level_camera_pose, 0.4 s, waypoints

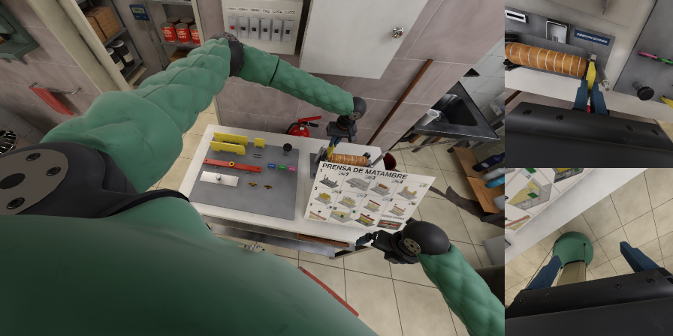R 430 693 92, 0 100 0, 88 0 -48, 110. L 381 672 558, 0 100 0, -99 0 14, 7. Base. Head 29 57. Camera 855, 0 85 53, 100 1 0
R608673273500600500588500452110 L595668390500600500401500514007 B500500500 E500500

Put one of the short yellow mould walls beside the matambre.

L595672391500600500401500514000
